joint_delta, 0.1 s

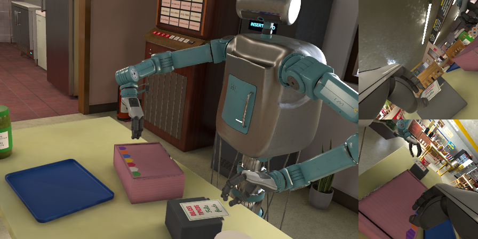R joints 75 26 -78 75 99 -62 -50, 517 -59 155, 0 0 -100, 1 100 0, 12, tips 15 33 124, 22 61 126, 4 60 125. L joints -28 80 -36 123 -81 -62 137, 343 357 112, 71 -4 -71, -70 4 -71, 24, tips 15 -28 124, 21 -66 125, 4 -67 126. Torso joints 353. Base. Camera 879 1112 667, -39 -86 -34, -92 38 10

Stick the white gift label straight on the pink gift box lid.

R500500500499500500500501t500500500i500500500 L525455498461482537503501t500500500i500500500m500499500
